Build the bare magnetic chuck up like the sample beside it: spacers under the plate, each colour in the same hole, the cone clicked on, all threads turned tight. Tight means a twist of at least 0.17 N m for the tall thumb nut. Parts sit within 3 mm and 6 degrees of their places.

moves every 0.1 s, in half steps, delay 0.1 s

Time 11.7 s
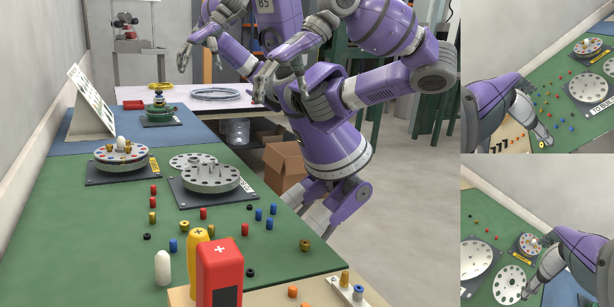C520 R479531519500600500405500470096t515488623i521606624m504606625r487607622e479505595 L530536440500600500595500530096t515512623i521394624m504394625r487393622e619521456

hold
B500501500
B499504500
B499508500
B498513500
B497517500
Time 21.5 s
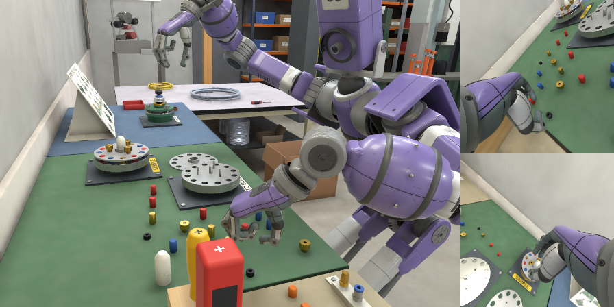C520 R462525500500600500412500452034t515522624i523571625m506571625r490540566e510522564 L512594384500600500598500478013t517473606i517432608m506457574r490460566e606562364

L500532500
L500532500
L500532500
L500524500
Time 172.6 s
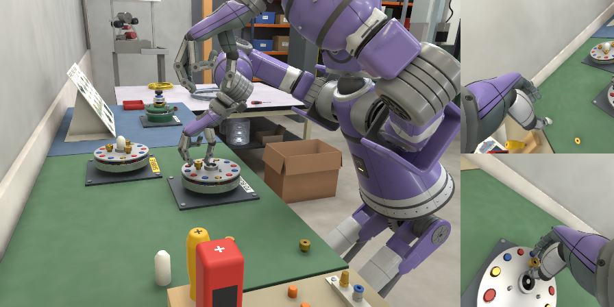C520 R481587472500600500404500474029t515525625i524569625m506568625r490540566e506522550 L492525404500600500599500510044t515483624i524423626m506424625r490460566e570520378

R498500502498456500500
hold
R498502500
hold
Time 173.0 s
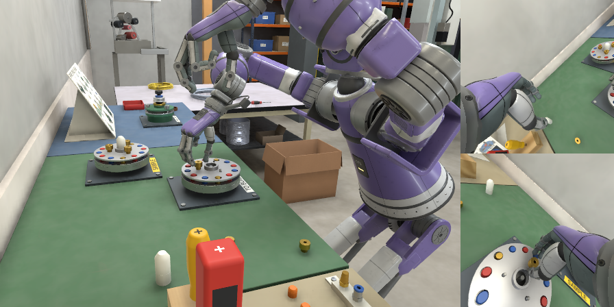C520 R481586472499600500416499446029t515525625i524569625m506568625r490540566e507526560 L492525404500600500599500510044t515483624i524423626m506424625r490460566e570520378

hold
R500500500500500500500
R500502500
hold
hold
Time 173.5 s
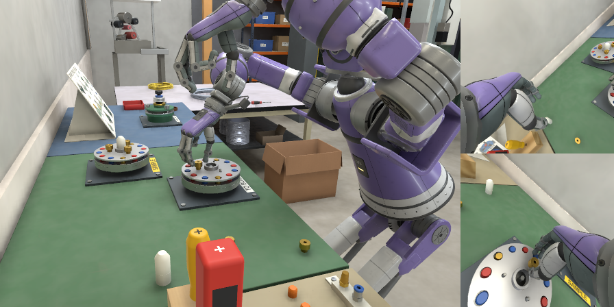C520 R480587472499600500415499447029t515525625i524569625m506568625r490540566e507526560 L492525404500600500599500510044t515483624i524423626m506424625r490460566e570520378

hold
R500504500t500506500i500495500m500495500
R500508500500502498500i500490500m500490500
R500508500500504498500t500506500i500495500m500495500
R500504500500512500500i500494500m500495500
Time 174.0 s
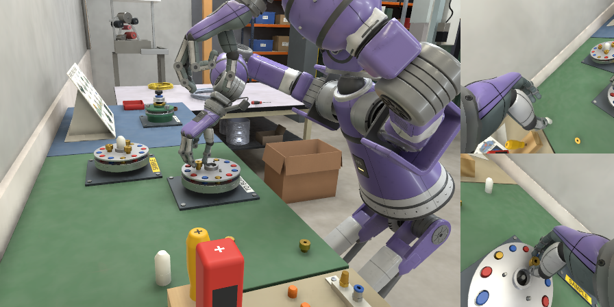C520 R480588472500600500415500447018t515529625i524562626m506562626r490540566e507527560 L492525404500600500599500510044t515483624i524423626m506424625r490460566e570520378

R500504500500548500500t501510497i499497498m500497498e495478461
R500504500500588500500t503524491i498489496m500489495r500500498
R500502500502608502500t506536484i496483493m499483491r500500497
R498502500502612502500t507536482i496481492m499483491
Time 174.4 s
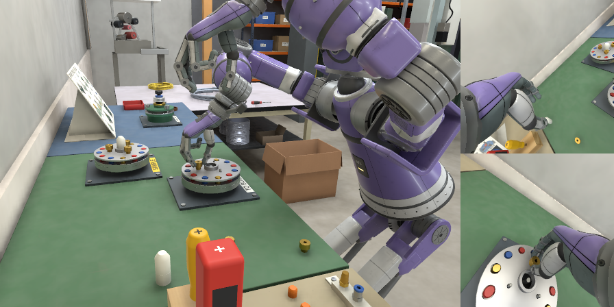C520 R481588472501600500401501489014t513532624i524561625m506561625r490540565e505523552 L492525404500600500599500510044t515483624i524423626m506424625r490460566e570520378

R498500500502612502500t507536482m499482491r500500497e493492394
R498500502502610500500m500484491r500500497
R498500502502612500500t507535483e503502408
R498500502502614500500t507534484i497483493m501485492r500500497e511496415
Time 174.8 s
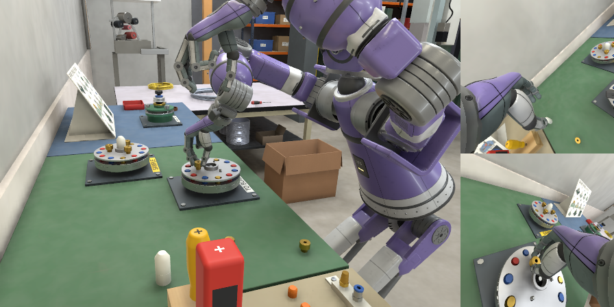C520 R481588472501600500423501564012t513533624i523560625m505560624r490540561e504522531 L492525404500600500599500510044t515483624i524423626m506424625r490460566e570520378

R498500502502614502500t507532485i497484493m500486493
R498500502502612502500t507530487i498485494m500487494r500501497
R498500504500610500500t507528488i498486495m500488494e497532457
R498500504500612500500t507527489
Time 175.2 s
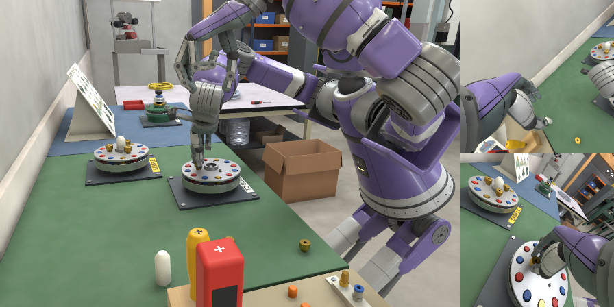C520 R481588472500600500485500599012t513533624i524560625m505560625r490540558e505524515 L492525404500600500599500510044t515483624i524423626m506424625r490460566e570520378

R498500504502612502500t507526489i497488495m500489494r500501499e497528479
R498500504502612502500t507525490i496488496m499489495
R498500504500612500500t507524491i496489496m499490495r500501499e490518513
R500500504500612500500i497488496m499489495r499501499
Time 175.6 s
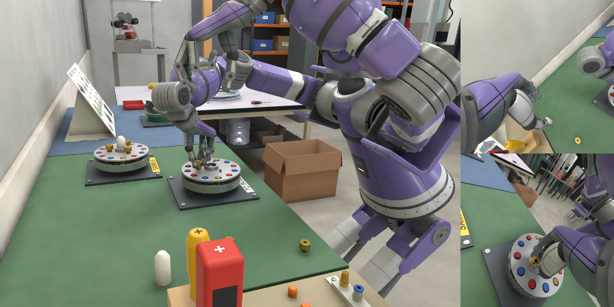C520 R480588472500600500570500571013t513533624i524560625m506560625r490542557e504530511 L492525404500600500599500510044t515483624i524423626m506424625r490460566e570520378

R500500504500612500500t507525490i497487495
R500500504500612500500t507526489i497486495
R501500504500612500500
R502500502500612500500t507527488i497486494m501489494
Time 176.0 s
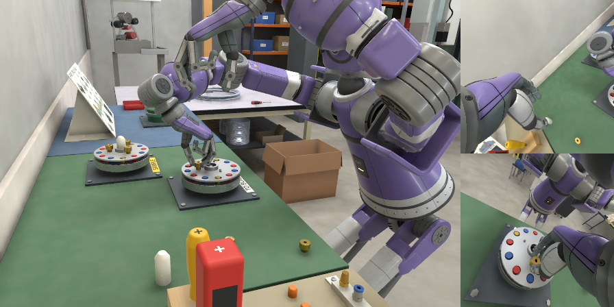C520 R480588472499600500600501497013t514533624i524561625m505560624r489543556e501532521 L492525404500600500599500510044t515483624i524424626m506424625r490460566e570520378

R502500502500612498500t507528488i497485494m501488494
R502500502498614498500t507529488
R502500502498610500500t507531486i497485494m500486493e523478606
R502500502500610500500i497483493e526490600
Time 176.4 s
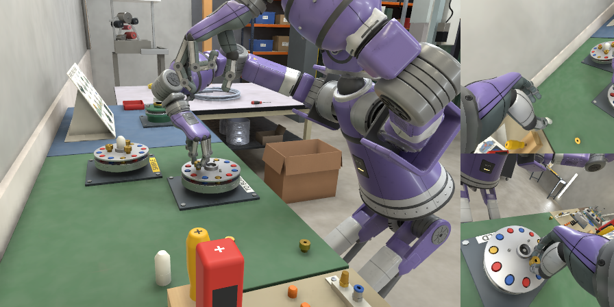C520 R480588472499600501573501432013t515533624i523561625m506560624r489543556e502527543 L492525404500600500599500510044t515483624i524424626m506424625r490460566e570520378

R502500502500608500500e530488584
R502500502498604500500
R502498500496568500500
R502498500
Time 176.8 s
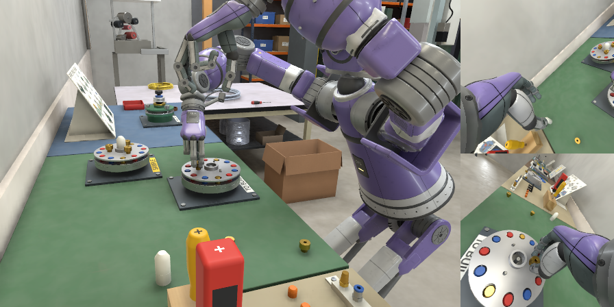C520 R480588472499600500497500400013t516533624i524561625m506560625r489543556e508522560 L492525404500600500599500510044t515483624i524423626m506424625r490460566e570520378

hold
hold
R502498500500502500500t505530487
hold
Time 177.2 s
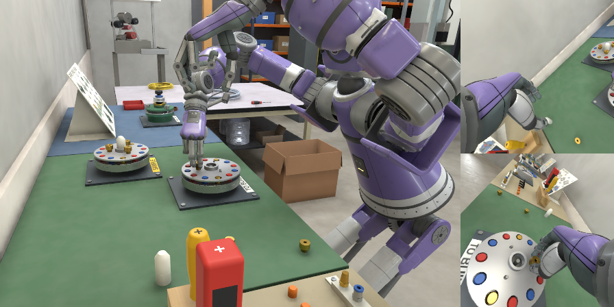C520 R480588472500600500492500400013t516533624i524561625m506560625r489543556e510519561 L492525404501600500599499510044t515483624i524423626m506424625r490460566e570520378

R502498498500498500500t502517494i499490497m500492497
R502496498500492498500t500502500i500499500m500499500
R502494498500484498500t500499500i500501500m500501500e487530504
R502492498500472500500t500499500i499502500m500502500
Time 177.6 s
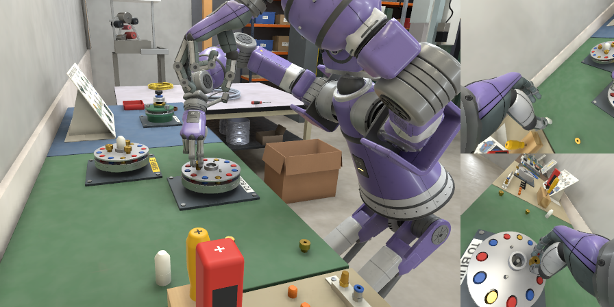C520 R480588472500600500494500400014t515532624i524561625m505560625r489543556e510520561 L492525404500600500599500510044t515483624i524424626m506424625r490460566e570520378

R502492500500452500500t501499499i499502499m500502499
R500496502502422500500t500499499i500503500m500502499
R498500500500402500500t500495500i500505500m500505500r500499503
R498502498500394498500m501506500r500499505
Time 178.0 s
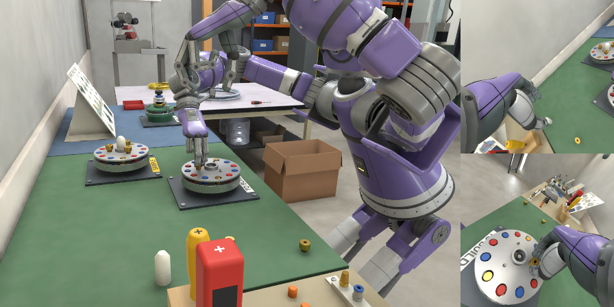C520 R480587472499600500539501408020t516529624i523564625m505564624r489543556e505529558 L492525404500600500599500510044t515483624i524423626m506424625r490460566e570520378

R500502500500392500500m501504501r501499505
R500502500500392500500t500499500r501499506e480516389
R500500500502394500500r500499505
R500500498502394500500r500499504
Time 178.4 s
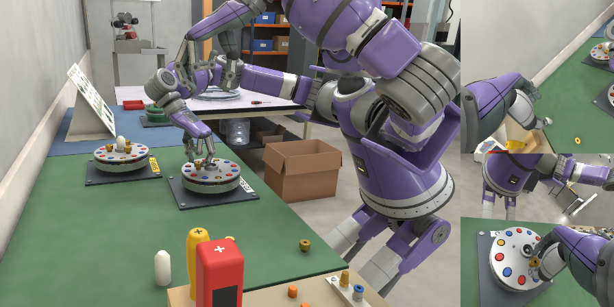C520 R480587472500600499589500455028t515525624i523568625m506569625r490541562e499536539 L492525404500600500599500510044t515483624i524423626m506424625r490460566e570520378

R500502498502394500500
R500500498502392502500e517484413
R500500500502394502500e528452425
R500498500504392502500e530446437
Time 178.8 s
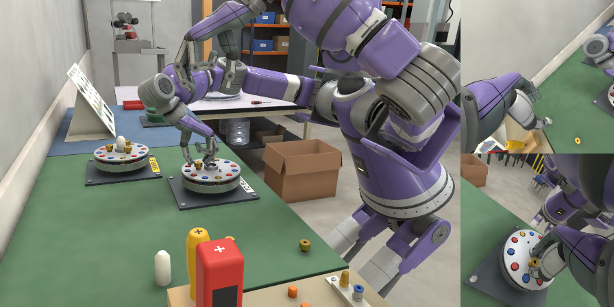C520 R480587472501600498591500541028t515525624i523568625m506569626r490540566e500536519 L492525404501600500599499510044t515483624i524424626m506424625r490460566e570520378

R500498502504392502500
R498500502502392502500
R498500502500392502500e511462507
R500498500500394502500
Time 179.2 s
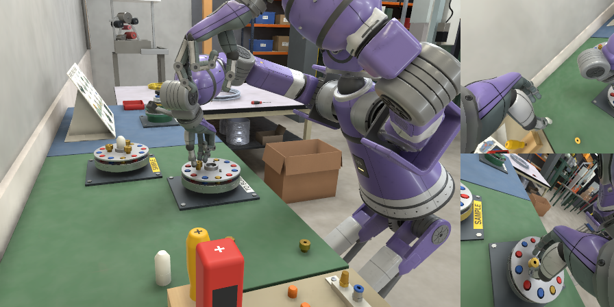C520 R480587472500600500534500594028t515525624i523568625m506569626r490540566e505527511 L492525404501600500599499510044t515483624i524423626m506424625r490460566e570520378

R500498500500394500500
R500500500500396500500
R500500502500394500500
R500500500500394500500
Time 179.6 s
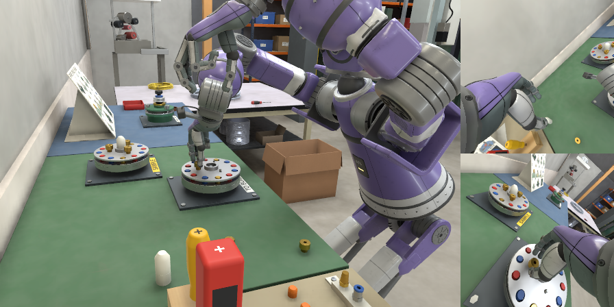C520 R480587472500600500457500590028t515525624i523568625m506569626r490540566e506520518 L492525404500600500599500510044t515483624i524423626m506424625r490460566e570520378

R500500500500394500500
R502500500500394500500
R500500500498396500500e494520600
R500500500498394500500
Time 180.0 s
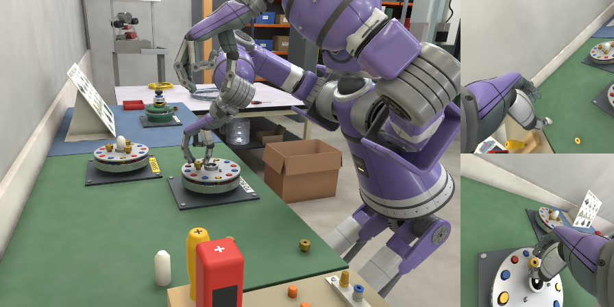C520 R480587472500600500405500532028t515525624i523568625m506568626r490540566e506517534 L492525404500600500599500510044t515483624i524423626m506424625r490460566e570520378

R500502502500396498500
R500500502500394498500
R498500502498414500500
R498500502498456500500
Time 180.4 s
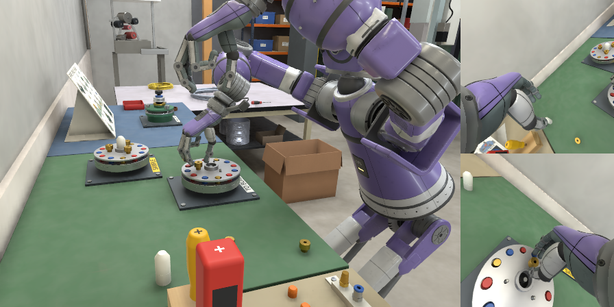C520 R481587472500600501410500456028t515525624i523568625m506568626r490540566e506524555 L492525404500600500599500510044t515483624i524423626m506424625r490460566e570520378

hold
hold
hold
R500506500t500504501i500496501m500494500
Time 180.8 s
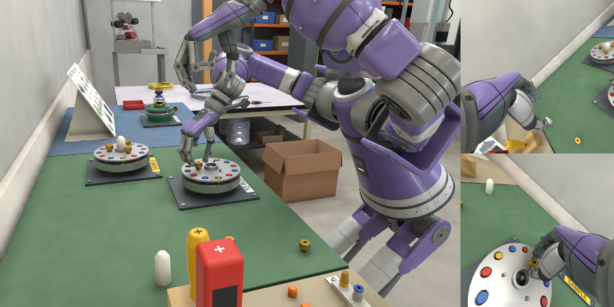C520 R480587472500600500416500446028t515525624i523568625m506568626r490540566e507526560 L492525404500600500599500510044t515483624i524424626m506424625r490460566e570520378

R500510500
R500508500500502500500t500504500i500495500m500494500
R500504500500504500500t500506500i500493500m500494500
R500502500500504500500i500493500m500494500
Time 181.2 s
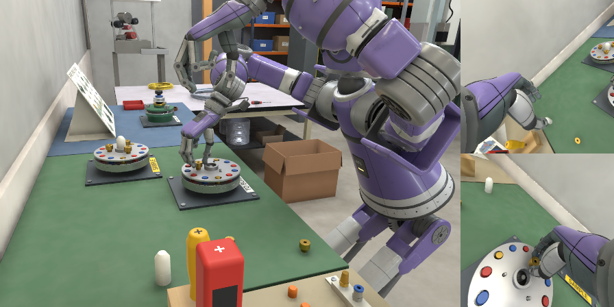C520 R480588472500600500415500447019t515529625i524564626m506562626r490540566e507527560 L492525404500600500599500510044t515483624i524423626m506424625r490460566e570520378

R500502500500510500500t500506499i500499499m500499499
R500504500500548500500t500504498i499496498m500497498e493484463
R500504500500588500500t501508498i499494498m500495498r500500499
R500502500500606500500t502511497i499491498m499493498r500500497e488470402
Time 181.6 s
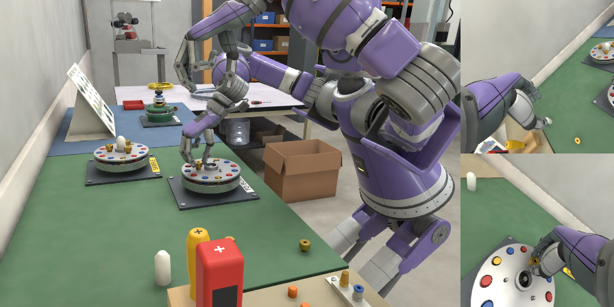C520 R480588472500600500405500469016t513531624i524562626m507561625r490540566e506525557 L492525404500600500599500510044t515483624i524423626m506424625r490460566e570520378

R500502498500612500500t504511497i499493498
R500502498502614502500r500500497
R500502498502614502500m500496498r500500497
R500500498502612500500e503502408
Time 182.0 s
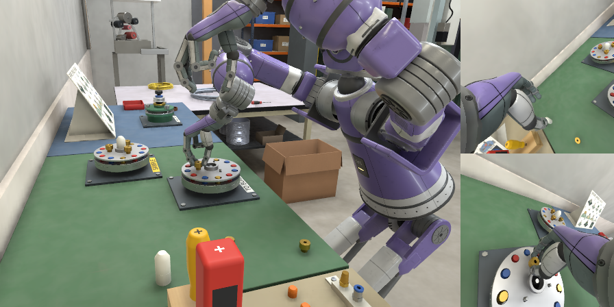C520 R480588472500600499412500548014t513530624i524560626m506559625r490540562e504521536 L492525404500600500599500510044t515483624i524423626m506424625r490460566e570520378

R500500500502612500500r500500497e511496411
R498500498502610500500
R498500498502612500500t505512497r500501497e503524440
R498500500500614500500
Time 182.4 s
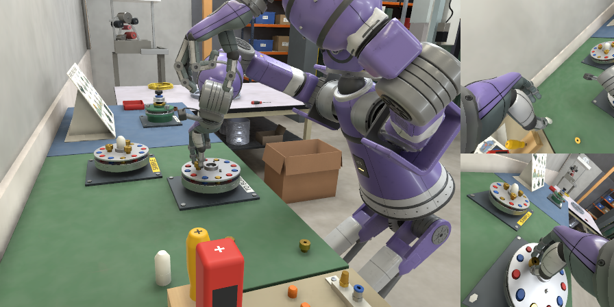C520 R481588472500600500475500597014t513530624i524560625m506559625r490540559e505522519 L492525404500600500599500510044t515483624i524423626m506424625r490460566e570520378

R498500500500612502500
R498500500502610500500r500501499e499526478
R498500500502612500500
R496500501500612500500
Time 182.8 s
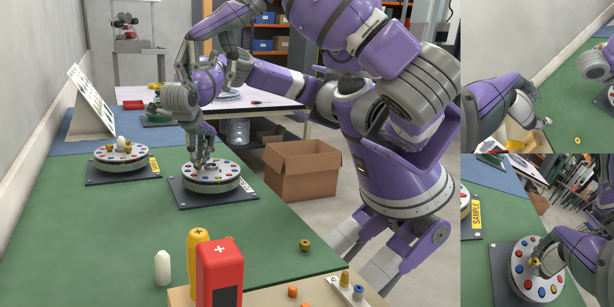C520 R481588472500600500554500584014t514531624i524561626m506559625r490542557e504528511 L492525404500600500599500510044t515483624i524423626m506424625r490460566e570520378

R498500504500612500500r500501499
R498500504500612500500e485502553
R498500504500612500500
R498500504500612500500
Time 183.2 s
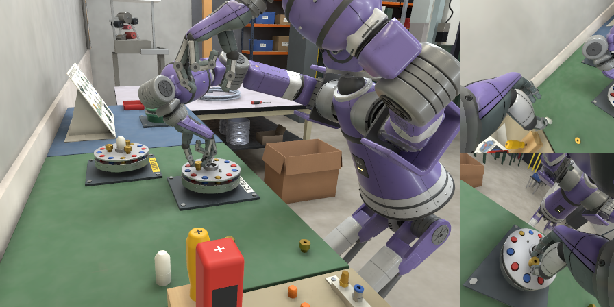C520 R481588472499600500598500518014t514531624i524561626m506560625r490543556e502532517 L492525404500600500599500510044t515483624i524423626m506424625r490460566e570520378

R498500504500612500500
R500500504500610500500
R500500504498614500500t507511497m500494498
R500502504498612500500e521484607
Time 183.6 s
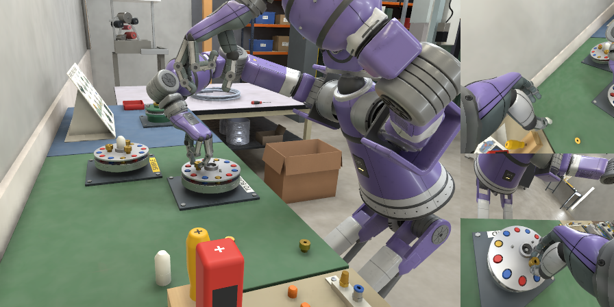C520 R480588472499600501581502441014t513531624i524560625m506560625r490543556e501528537 L492525404500600500599500510044t515483624i524423626m506424625r490460566e570520378

R500502504498612500500e525500608
R501500504498610500500e531492593
R501500504498604500500
R504500502496568500500
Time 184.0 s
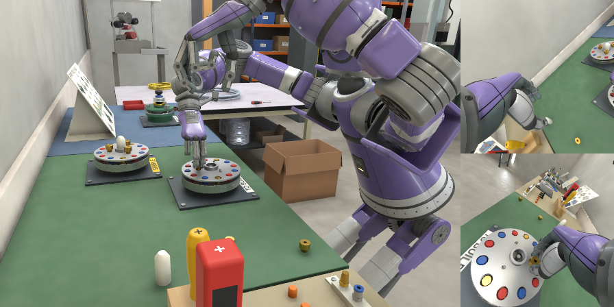C520 R480588472499600501513501401014t515531624i524561626m506560626r490543556e506525558 L492525404500600500599499510044t515483624i524423626m506424625r490460566e570520378

Ri498492498
hold
hold
R504498500500496498500t505509498i499494498m500495498
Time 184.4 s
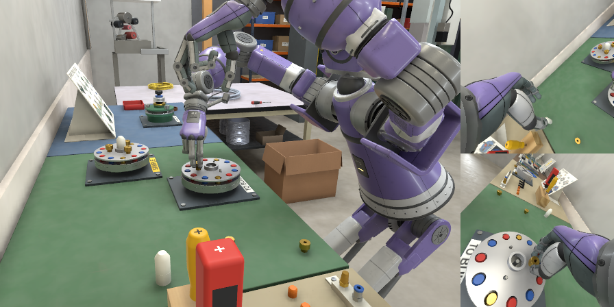C520 R480588472499600499492499400014t514531624i524561626m507560626r490543556e510519561 L492525404501600500599499510044t515483624i524423626m506424625r490460566e570520378

R504496500500488498500t502503499i500498499m500498499e491522505
R502494500502478500500t500499500i500501500m500501500
R502492500502464500500t500499500i500501500
R502494500500436500500t500498500i500501500m500502500
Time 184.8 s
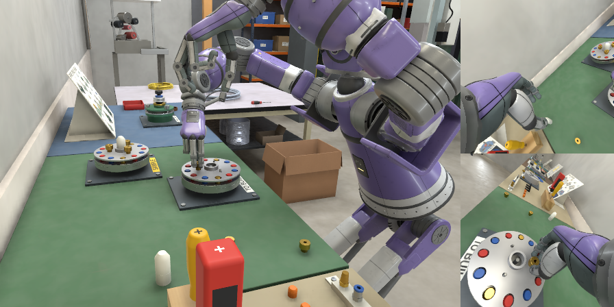C520 R480588472500600500504500400017t514530624i524563626m507561626r490543556e509522561 L492525404501600500599499510044t515483624i524423626m506424625r490460566e570520378

R500498502500410498500t500498500i500502500m500502500
R500500500500398498500t500495500i500506500m500506500r500500501
R502500498500394500500m500507499r500499505
R500500500500394500500t501498500r500497506
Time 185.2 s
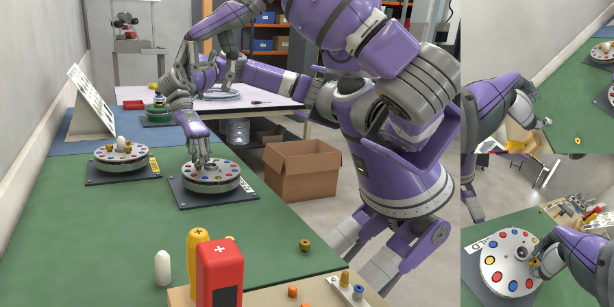C520 R480587472500600500565500424025t514527624i524567626m507566626r490543556e502532552 L492525404500600500599500510044t515483624i524423626m506424625r490460566e570520378

R500502500500394500500i500501499m500502499r500497507e485514391
R500502498502396500500m500499500r500499505
R500500498502394500500r500500504
R500500500502396502500
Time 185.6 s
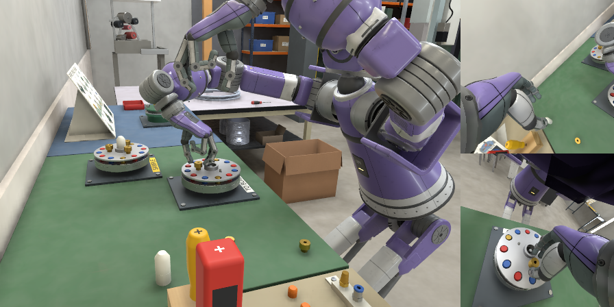C520 R480587472500600499600500492029t515525624i524569625m507569625r490540564e499536531 L492525404500600500599500510044t515483624i524423626m506424625r490460566e570520378

R500500500502396502500e520474422
R500500500502394502500e529448431
R498498500502396502500e529446447
R498498500502394502500
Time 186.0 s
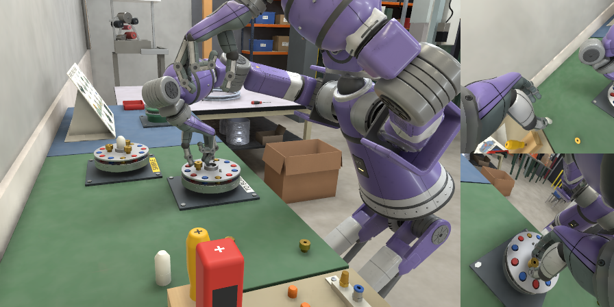C520 R481587472501600499577500564028t515525624i524569625m506569625r490540566e502532514 L492525404501600500599499510044t515483624i524423626m506424625r490460566e570520378

R498500500502396502500
R500500502500394502500
R500498500500398502500
R500498500500396502500e508460533
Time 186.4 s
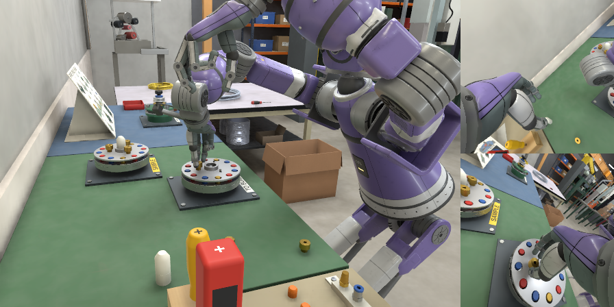C520 R480587472500600500510500600028t515525624i524569625m506569625r490540566e505525512 L492525404501600500599499510044t515483624i524423626m506424625r490460566e570520378

R500500500500398500500
R500500502500398498500
R500500500500398500500
R500500500500396500500
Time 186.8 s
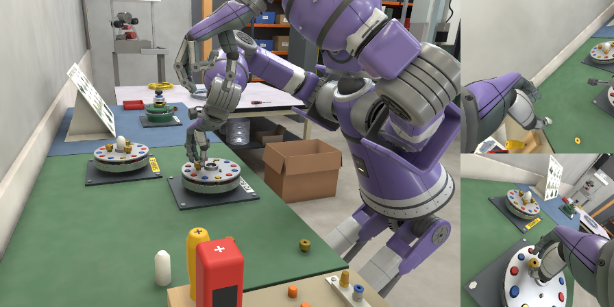C520 R480587472500600500438500578028t515525624i524569625m506569625r490540566e506518521 L492525404500600500599500510044t515483624i524423626m506424625r490460566e570520378

R500498500500404500500
R502500500500440500500
R502500500498478500500
hold
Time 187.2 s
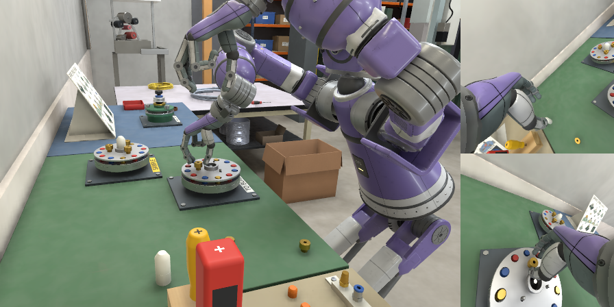C520 R480587472499600501406499534028t515525624i524569625m506569625r490540566e506516535 L492525404500600500599500510044t515483624i524423626m506424625r490460566e570520378

hold
R500510502500504500500t500502500i500498500m500497500
R500520502t500504500i500496500m500495500
R498516500t500504500m500495500
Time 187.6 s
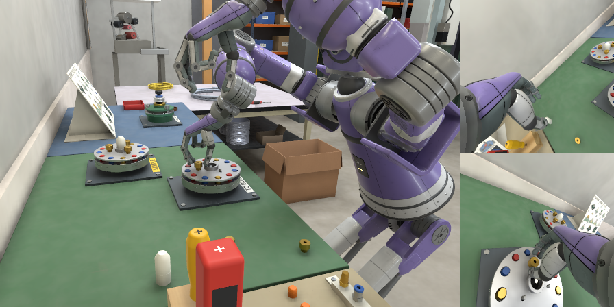C520 R481588472500600500406500533026t515526624i524568625m506567625r490540566e506517536 L492525404500600500599500510044t515483624i524423626m506424625r490460566e570520378

R500512502502502498500t501504500i500496500m500495500
R498512502502504498500t501504500i500496500m500495500
R498512502500506500500t501505500i500496500m500499499
R500512502500518500500i500496500m500500499
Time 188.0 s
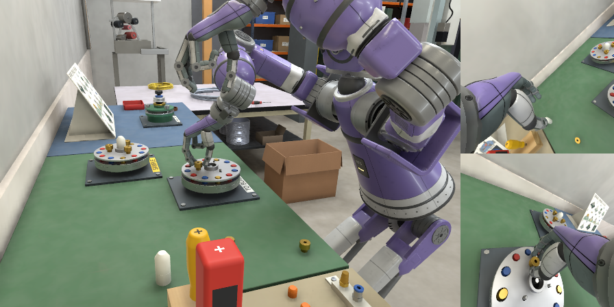C520 R481588472500600500406500535020t514527625i524563625m507562626r490540566e506517535 L492525404500600500599500510044t515483624i524423626m506424625r490460566e570520378

R500512502502530500500t501507499i499495500
R498512500502534500500t501507500i499500500
R498512500502536500500
R500512502502536502500t504507500
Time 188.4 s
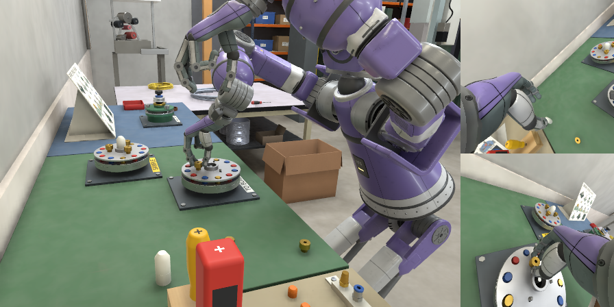C520 R480588472501600499416501554018t510530625i524562626m507563625r490540566e505518531 L492525404500600500599500510044t515483624i524423626m506424625r490460566e570520378

R500512502502536502500
R498512500502538500500t506511497i499494498m500497499r500500499
R496512500502538500500r500500498
R496510500500536502500
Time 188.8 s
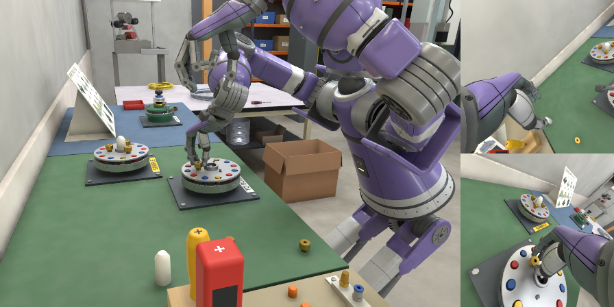C520 R481588472501600500433501574015t509533624i524562625m507562625r490540565e505519525 L492525404500600500599500510044t515483624i524423626m506424625r490460566e570520378

R496510501500536502500r500501498
R496506500502538500500
R496504500502538500500t507511497m499497499r500501498
R496504500500536500500
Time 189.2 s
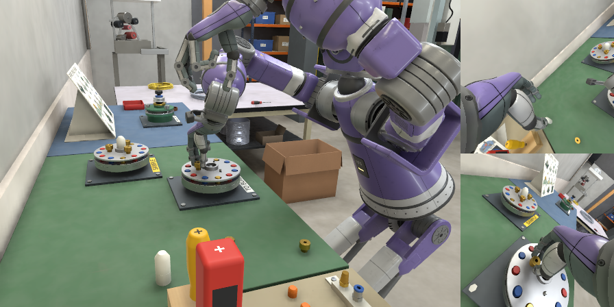C520 R481589472500600500454500589013t508533624i524561625m507562625r490541563e505521520 L492525404500600500599500510044t515483624i524423626m506424625r490460566e570520378

R498504502500536500500t508513497i499495499m500496498e502504480
R496504501500538502500
R496502501500538502500t510514496i499493498m500496498r500500499
R496502501500538500500
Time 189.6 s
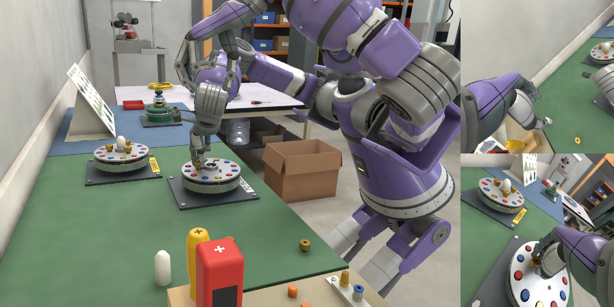C520 R481589472500600500476500597011t506535623i524561625m506560624r490541562e505523516 L492525404500600500599500510044t515483624i524424626m506424625r490460566e570520378

R496504501500538500500t512516495i498492497m500495498r500500498
R496502501500538500500
R496502501502536500500t513517495i498491497m500494498
R496502501502522500500t514518495i498490497
